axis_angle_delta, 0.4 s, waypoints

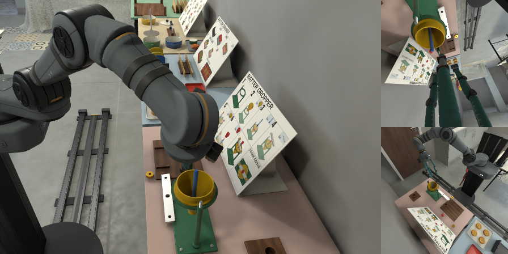R 535 -223 1063, 12 62 -77, -92 -23 -33, 60. Base. Camera 426 -753 1541, 17 78 -60, 98 -18 5

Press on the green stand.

position: -3.3 7.6 -5.0; rotation: -0.37 -0.05 0.93 40.3
base: 0.0 0.0 0.0
